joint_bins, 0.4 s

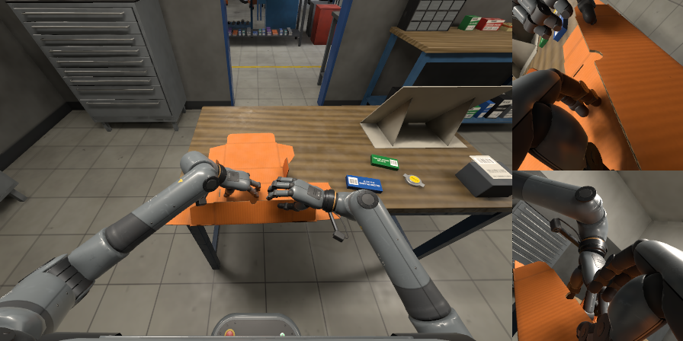R joints -7 29 -9 120 100 -54 -66, 452 -64 881, 24 70 -68, 22 64 74, 35, tips 18 23 123, 26 75 125, 6 75 124, -15 75 121. L joints 22 38 -39 112 57 -61 -41, 521 53 817, 25 -2 -97, -8 100 -4, 92, tips 15 8 123, 29 -101 125, 6 -99 125, -13 -40 63. Torso joints 639. Base. Head 0 49. Camera 123 0 1392, 66 0 -75, 0 -100 0

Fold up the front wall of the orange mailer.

151 131 114 106 111 127 138 97 126 126 128 128 128 128 128 128 128 128 128 128 129 128 128 126 130 128 127 199 128 121 129 128 132 129 128 131 128 128 128 127 128 128 128 128 128 128
